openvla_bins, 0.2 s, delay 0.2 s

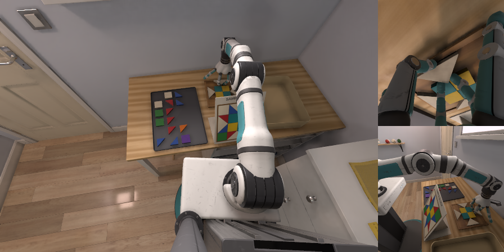R 221 -310 1041, 1 54 84, 13 83 -54, 38, tips 0 -27 147, 107 -34 135, 16 22 147, -16 21 147, -108 -35 134. Base. Camera 818, 0 -46 -89

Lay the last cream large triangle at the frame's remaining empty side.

128 129 129 127 128 128 57 128 126 129 127 129 130 129 130 129 127 129 129 128 128 128 128 128 128
